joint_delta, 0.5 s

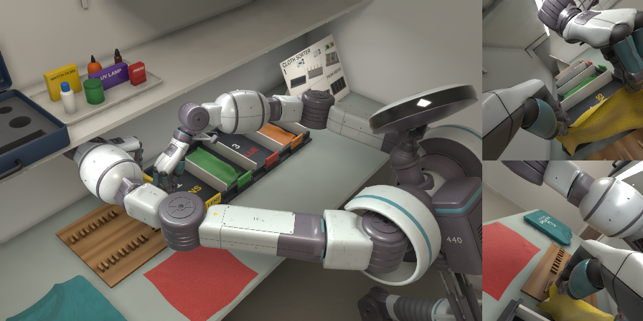R joints 120 2 -80 70 102 -59 -28, 741 341 141, -1 10 -99, -3 99 10, 0, tips 17 53 153, 29 60 153, 5 67 156. L joints 123 40 -84 42 139 -86 -88, 916 344 140, 6 -28 -96, -3 96 -28, 0, tips 18 -49 154, 32 -59 154, 5 -61 153. Torso joints 314. Base. Camera -143 965 1131, 53 -57 -63, -72 -69 2

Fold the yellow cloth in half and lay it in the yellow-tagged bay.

R514517476516499475509500t507528488i499487494m501487494 L483500512536499534518500t507468487i496516492m501507496 B500500500
